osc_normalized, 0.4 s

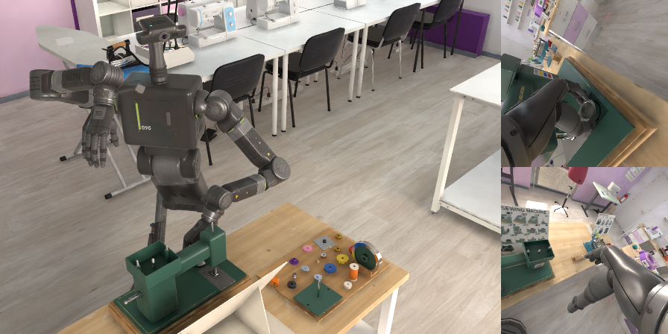R 504 9 534, 0 0 -100, 100 0 0, 96, tips 15 -12 123, 21 106 124, 4 106 125, -13 107 122, -28 104 102. L 406 224 82, 22 16 -96, -59 80 0, 42, tips 15 -18 124, 24 -75 125, 6 -75 125, -10 -43 56, -22 -42 51. Base. Camera 1722 621 1280, -84 -14 -52, -16 99 -1

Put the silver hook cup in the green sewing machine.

[0.000, 0.000, 0.000, 0.000, 0.000, 0.000, -1.00, 0.000, 0.000, 0.000, 0.000, 0.000, 0.000, 0.000, 0.000, 0.000, 0.000, 0.000, 0.000, 0.000, 0.000, 0.000, -0.018, -0.008, -0.019, 0.000, 0.000, 0.000, 0.43, 0.000, 0.000, 0.000, 0.000, 0.000, 0.000, 0.000, 0.000, 0.000, 0.000, 0.000, 0.000, 0.000, 0.000, 0.000, 0.000, 0.000, 0.000]
